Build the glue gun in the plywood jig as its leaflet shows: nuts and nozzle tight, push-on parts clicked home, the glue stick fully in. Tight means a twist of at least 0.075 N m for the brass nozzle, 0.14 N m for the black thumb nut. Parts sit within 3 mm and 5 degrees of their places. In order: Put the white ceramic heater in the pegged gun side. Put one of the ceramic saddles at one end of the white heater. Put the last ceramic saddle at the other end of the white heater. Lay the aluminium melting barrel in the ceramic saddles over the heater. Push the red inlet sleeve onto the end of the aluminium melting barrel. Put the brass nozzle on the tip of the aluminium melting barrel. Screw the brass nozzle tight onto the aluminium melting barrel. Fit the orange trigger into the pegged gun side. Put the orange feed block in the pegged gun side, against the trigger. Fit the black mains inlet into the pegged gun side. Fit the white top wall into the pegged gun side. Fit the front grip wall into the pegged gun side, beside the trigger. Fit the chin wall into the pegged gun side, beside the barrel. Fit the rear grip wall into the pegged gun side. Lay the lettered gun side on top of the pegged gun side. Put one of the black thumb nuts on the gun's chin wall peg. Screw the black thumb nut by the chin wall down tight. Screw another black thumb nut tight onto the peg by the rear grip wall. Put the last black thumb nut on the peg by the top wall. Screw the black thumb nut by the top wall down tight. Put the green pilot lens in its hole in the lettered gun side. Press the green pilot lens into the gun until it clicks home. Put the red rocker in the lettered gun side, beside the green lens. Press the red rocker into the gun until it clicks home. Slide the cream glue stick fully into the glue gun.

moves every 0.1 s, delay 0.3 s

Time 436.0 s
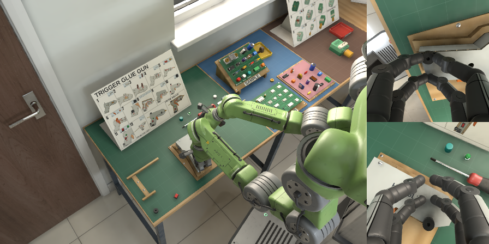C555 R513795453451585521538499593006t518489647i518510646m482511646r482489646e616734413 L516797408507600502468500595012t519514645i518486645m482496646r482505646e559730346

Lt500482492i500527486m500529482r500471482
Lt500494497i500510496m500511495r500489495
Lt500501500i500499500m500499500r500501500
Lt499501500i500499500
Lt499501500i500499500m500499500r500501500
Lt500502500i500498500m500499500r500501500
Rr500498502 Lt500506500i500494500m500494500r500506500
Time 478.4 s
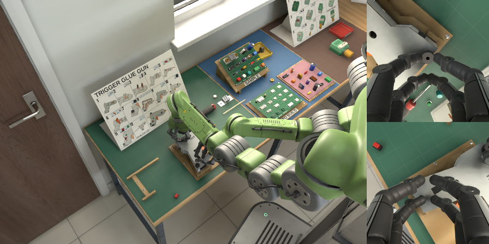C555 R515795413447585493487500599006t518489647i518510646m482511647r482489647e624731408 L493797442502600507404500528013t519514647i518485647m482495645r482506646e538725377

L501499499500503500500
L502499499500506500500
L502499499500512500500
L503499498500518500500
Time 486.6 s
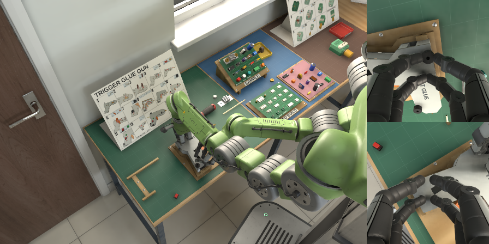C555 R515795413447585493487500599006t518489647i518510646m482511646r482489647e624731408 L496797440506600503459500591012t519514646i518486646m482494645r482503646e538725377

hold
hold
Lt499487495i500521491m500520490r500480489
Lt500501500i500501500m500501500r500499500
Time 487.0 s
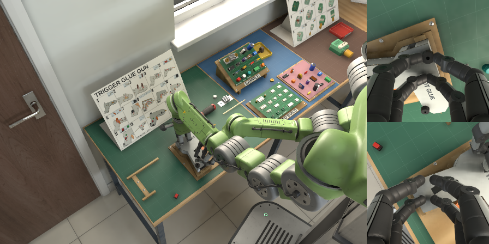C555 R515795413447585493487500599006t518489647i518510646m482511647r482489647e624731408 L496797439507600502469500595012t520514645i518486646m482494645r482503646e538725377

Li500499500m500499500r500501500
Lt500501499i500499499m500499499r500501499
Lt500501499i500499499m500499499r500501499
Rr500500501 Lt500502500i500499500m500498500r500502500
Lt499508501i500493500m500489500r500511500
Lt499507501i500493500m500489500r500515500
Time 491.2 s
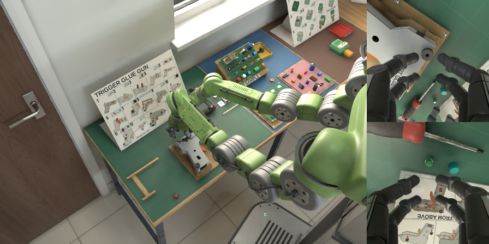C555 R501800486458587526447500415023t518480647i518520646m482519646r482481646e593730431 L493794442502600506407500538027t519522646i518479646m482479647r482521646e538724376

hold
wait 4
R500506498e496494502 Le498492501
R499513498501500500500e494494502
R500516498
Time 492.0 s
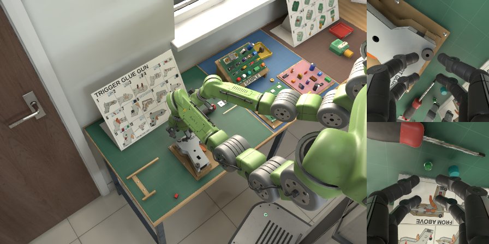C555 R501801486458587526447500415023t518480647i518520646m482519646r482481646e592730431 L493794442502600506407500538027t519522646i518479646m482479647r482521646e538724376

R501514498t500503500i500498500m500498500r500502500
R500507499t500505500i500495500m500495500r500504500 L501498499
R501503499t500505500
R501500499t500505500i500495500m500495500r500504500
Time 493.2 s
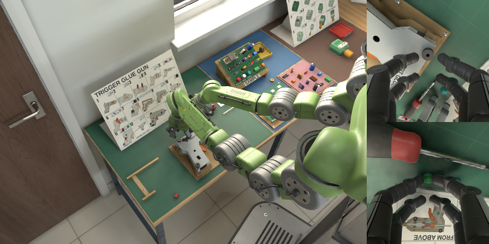C555 R500808486458587527447500415011t518487646i518514647m482509647r482489646e590729432 L493794442502600506407500538027t519522646i518479646m482479647r482521646e538722376

Rt500505499i500493498m500493497r500507497
Rt500509497i500487495m500487493r500512494 Lm500499500
Rt500510496i500485494m500485492r500515493 Lt500507503i500492503m500492503r500508503
Lt500524505i500476505m500475505r500524505
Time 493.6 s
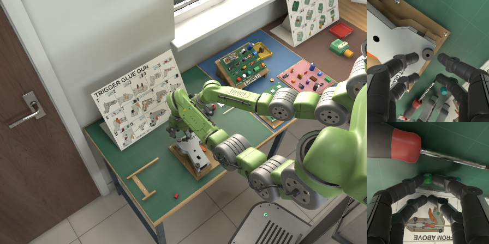C555 R500808486458587527447500415010t518488646i518513646m482505647r482492647e590729432 L493794442502600506407500538027t519522646i518479646m482479647r482521646e538722376

Rt500510496m500485493 Lt500540502i500459502m500459502r500541502
Lt500539498i500458497m500458497r500542497
Lt500527495i500471495m500471495r500529495
Lt500513496m500486496
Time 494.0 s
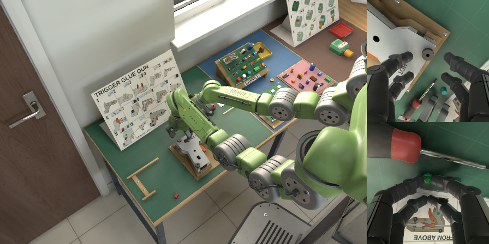C555 R500808486458587527447500415007t518489646i518512646m482504646r482493646e590729432 L493794442502600506407500538075t519546651i518455652m482455652r482545651e538722376

Rm500486493r500513494
Rm500487493r500513493
hold
hold
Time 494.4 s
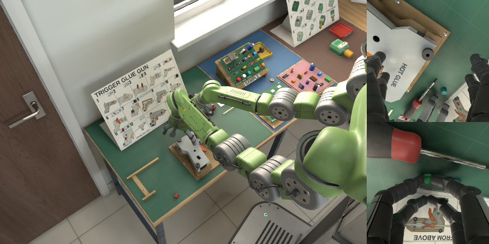C555 R500808486458587527447500415007t518489646i518512646m482504646r482493646e590729432 L493794442502600506407500538126t519573647i518427647m482427647r482573647e538722376

Rt500511495i500483493m500484491r500516492 L501489493501500500500t500495500i500503500m500503500r500497500
R501498499t500514493i500479490m500480488r500520489 L500479485502501499500t500489501i500508500m500508500r500491500
R501495499t500515493m500479488r500521489 L499481470503501498500t500487500i500512500m500511500r500488500
R501492498i500479490 L499489455504502497500t500490500i500511500m500511500r500488500
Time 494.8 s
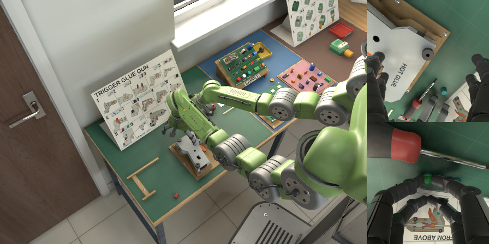C555 R500808486458587527447500415007t518489646i518512646m482504646r482493646e590729432 L493793441502600506407500538126t519572646i518427647m482427647r482573647e539723375

R502487497m500479488r500522489 L499497442505503497500t500494500i500511500m500511500r500489500
R502483497 L498500436505503497500t500496500i500511500m500511500r500488500
R501476498 L498503432505503496500t500496500i500511500m500511500r500488500
R501473497 L498504432505503496500t500495499i500511499m500511499r500488497
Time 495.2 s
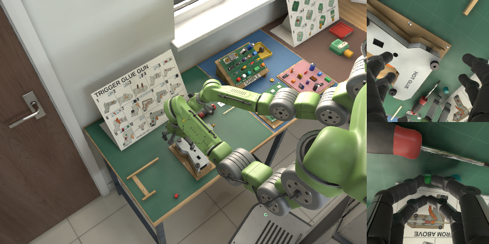C555 R500806486458587526447500415006t518489646i518511646m482503646r482493646e591729432 L493787428505599512408500540102t519559647i518440647m482440647r482559647e541728366

R502471488500496500500 L498506434506503496500t500493500i500511495m500511496r500488492
R503471477499491499500 L498510438505503497500t500492500i500512489m500512490r500487486
R504477464499486498500 L499519451505503497500t500491498i500512485m500513485r500488487
R504485453499484498500 L500527465504502498500t500491494i500511489m500511488r500490492
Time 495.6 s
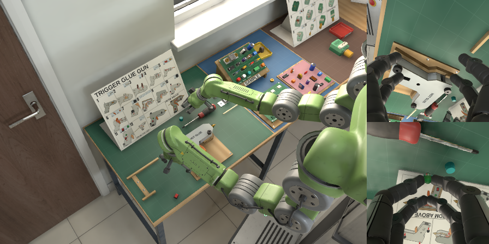C555 R501794483457587526449500414006t518489646i518511646m482504646r482493646e594728429 L492789398510597521410500544079t519551646i518457645m482456646r482541643e550737343

R505493445499482498500 L500530481t500491491i500510495m500510494r500490497
R505496443499482498500 L500526493t500490488i500510498m500510498r500494499
R505497442499481498500 L500515499t500489490i500506500m500506500r500495500
R505497442498481499500 L501505500t500491494i500505500m500505500r500496500
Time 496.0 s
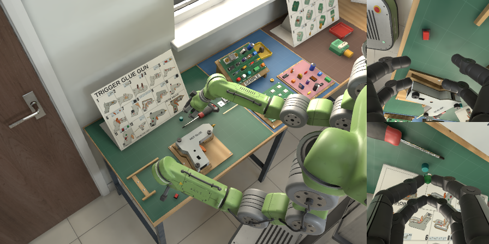C555 R502787465455588516469501405006t518489646i518511646m482504646r482493646e601730422 L491799382514595527411500547051t519539641i518472631m482471631r482527631e554741336

R506499444498482500500 Lt500491498m500503500
R506501449499484501500 L502499500500500500500t500492500
R504504456499485501500 Lt500498499i500503499m500503499r500498499
R503509464499487501500 Lt500496498i500508497m500508497r500493497
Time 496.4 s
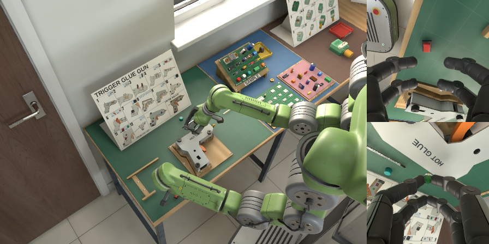C555 R504786443454589504491500400006t518489646i518511646m482504646r482493646e605731417 L491803382514596526411500547033t519527631i518478631m482478631r482522631e554742336

R502515477499492500500 Lt500501500i500500499m500501500r500499500
R502518488499496500500 Lt500498501i500497501m500498501r500502501
R501511496
Lt500499500i500498501
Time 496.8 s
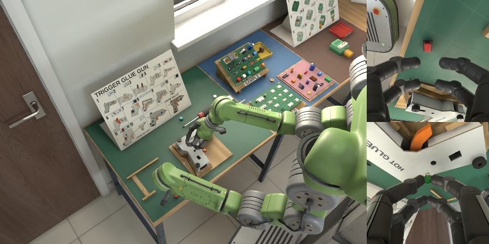C555 R505790425453588494511500401006t518489646i518511646m482504646r482493646e610733412 L491803382514596526412500547021t519521630i518484629m482484629r482517629e554742336

R501499500
Lm500499500
hold
hold
hold
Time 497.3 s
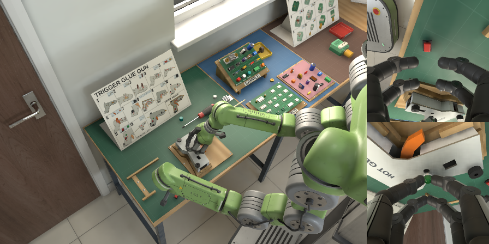C555 R505793424453588493513499401006t518489646i518511646m482504646r482493646e610734412 L491803382514596526412500547025t519521631i518480631m482480631r482520630e554742336

R501499501 L501499501
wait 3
R501500500
R500501501500499501500
R500502501
R501502500
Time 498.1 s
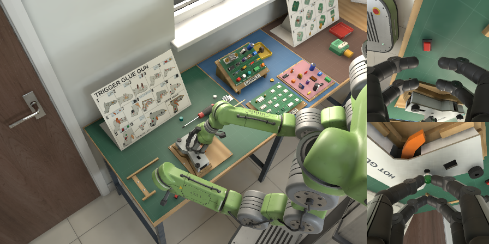C555 R505793425453588493513499401006t518489646i518511646m482504646r482493646e610734412 L491803382514596526412500547025t519521631i518480631m482480631r482520630e554741336

R502503500
R502504500
R501504500
R501503500
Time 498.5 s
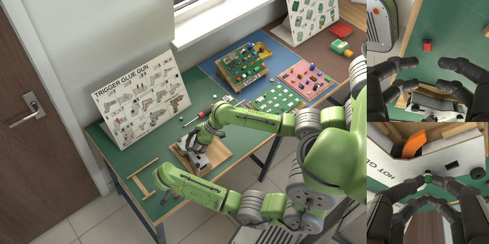C555 R505794425452588493514499401006t518489646i518511646m482504646r482493646e610734412 L491803382514596526412500547025t519521631i518480631m482480631r482520630e554741336

R501503500
R502503500
R502505499i500482491m500480489r500522488
R502506499m500481490r500524487
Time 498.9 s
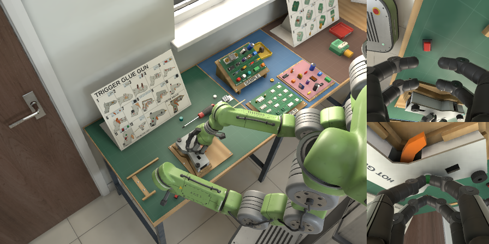C555 R505796425453588493514499401000t518493645i518508645m482502645r482495646e610734412 L491803382514596526411500547025t519521631i518480631m482480631r482520630e554741336

R503508499
R503509499
R503509499500500499500
hold
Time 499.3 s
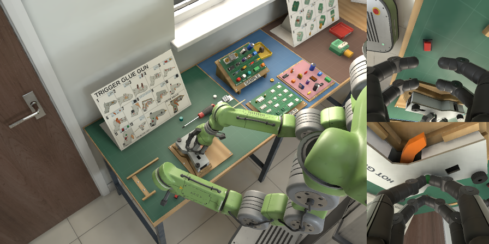C555 R505796425452587493513500401000t518492645i518508644m482500644r482492647e610735412 L491803382514596526412500547025t519521631i518480631m482480631r482520630e554741336

hold
R502505499
R501501500
R501500500
hold
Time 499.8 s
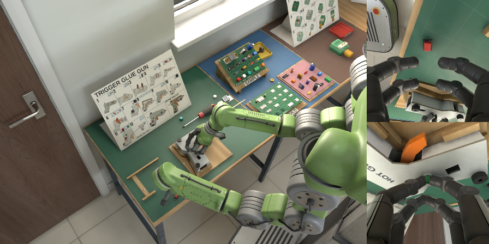C555 R505796425452588494513500401001t518492645i518508644m482500644r482491648e610735412 L491803382514596526412500547025t519521631i518480631m482480631r482520630e554741336

L501499500
Rt500512494r500524486
hold
hold
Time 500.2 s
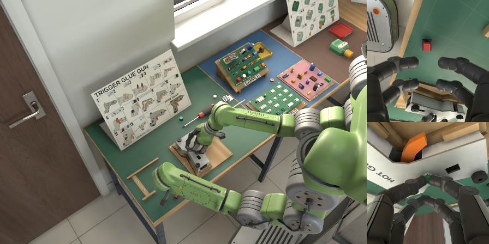C555 R505796425453588493513499401000t518493645i518508645m482499644r482493647e610734412 L491803382514596526412500547025t519521631i518480631m482480631r482520630e554742336

Rt500506497i500491496m500492495r500512494
R501499500t500499500i500501500m500502500r500498500
Rt500496501i500504501m500508501r500494500
Rt500495501i500505501m500510501r500493500
Rt500492501i500508501m500512501r500492500
Rt500493501i500507501m500510501r500495500
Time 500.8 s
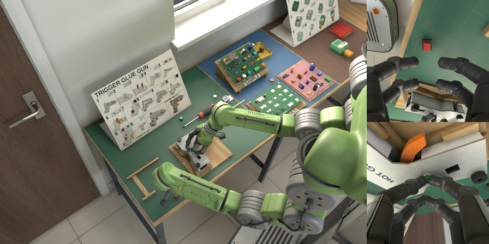C555 R505796425453588493513499401002t518491645i518509645m482501645r482491647e610734412 L491803382514596526412500547025t519521631i518480631m482480631r482520630e554741336

Rm500507501
Ri500503501
R501498499
R501495499
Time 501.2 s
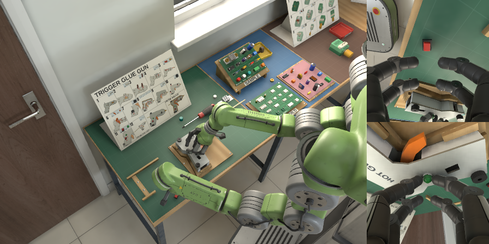C555 R505795425453588493513499401015t518484646i518515646m482513646r482484647e610734412 L491803382514596526412500547025t519521631i518480631m482480631r482520630e554741336

R500493500500500499500t500501500i500499500
R500492500501500497500t500502500i500497500m500498500r500504499
R499493499502500492500t500504500i500495500m500496500r500506499
R498493499502500487500t500504500i500495500r500505500
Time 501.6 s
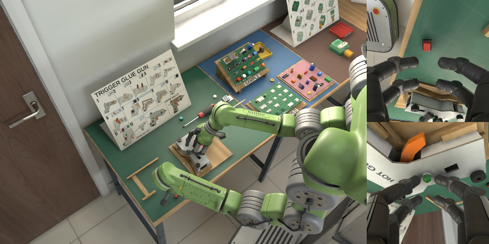C555 R505794425453588493513499401020t518482646i518518647m482516646r482483647e610734412 L491803382514596526412500547025t519521631i518480631m482480631r482520630e554741336

R498495499501500490500t500504500i500495500m500496500r500504500
R500498500t500504500i500495500m500496500r500504500
Rt500504500i500495500m500496500r500505500
Rt500504500i500495500m500496500r500505500
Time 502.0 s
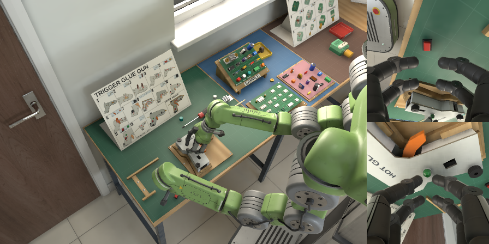C555 R505792425464593495513500401011t518486646i518513647m482513646r482488646e602730413 L491803382514596526411500547025t519521631i518480631m482480631r482520630e554741336

R502500500t500504500i500495500m500496500r500505500
Rt500504500i500496500m500496500
Rt500501500i500498499m500499500r500502499
R500500500t500507497i500489495m500490496r500511495
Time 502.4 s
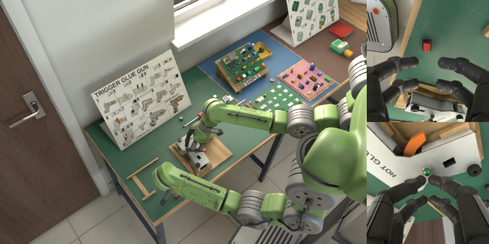C555 R505792425466594495513500401000t518491646i518507647m482508646r482493647e602730413 L491803382514596526412500547025t519521631i518480631m482480631r482520630e554741336

Rt501504498i500493497m500494497r500507497
Rm500494498r500506498
hold
hold
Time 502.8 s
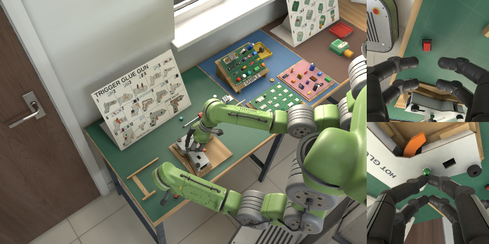C555 R505792425466594495513500401000t518493647i518506647m482507647r482495646e602730413 L491803382514596526412500547025t519521631i518480631m482480631r482520630e554741336

R501501500501501500500m500495498
R501503500t500503499i500495498
R501504500r500505498
R502505500
R502507500t500503498
R502508500
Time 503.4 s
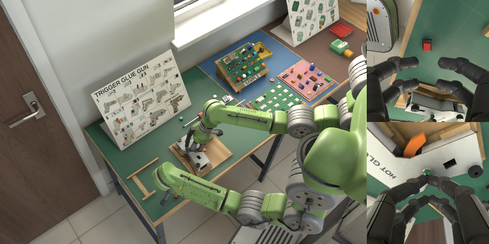C555 R505793425466594496512500401000t519493647i518505647m482507647r482495647e602730413 L491803382514596526411500547025t519521631i518480631m482480631r482520630e554741336

R502507500t500506497i500490495m500491495r500510495
R503508500t500505498i500491496m500491496r500509496
R503508500i500490496
R503508500t500506498i500488495m500490495r500510495
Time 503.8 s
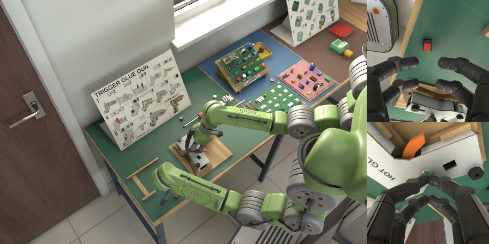C555 R505794424466594496512501401000t518493646i518506647m482507647r482495647e602730413 L491803382514596526412500547025t519521631i518480631m482480631r482520630e554741336

Rt500507498i500487495m500488495r500512495
Rt500508497i500485494m500487494r500513494
Rt500509496i500484493m500486493r500514493 L500500500
R503505500t500510496i500483492m500485493r500515492 L501505500
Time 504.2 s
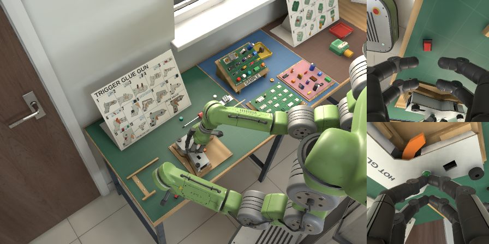C555 R505794424466594496512501401000t518494645i518506646m482507646r482495646e602730413 L491803382514596526412500547025t519521631i518480631m482480631r482520630e554741336

R503503500i500481491m500483492r500517491 L502510499
R502499500t501512495i500480490m500482491r500518491 L502508499
R503494500500501500500t501512494i500479489m500481490r500519490
R505486503499504500500t501513493i500478488m500480489r500520489
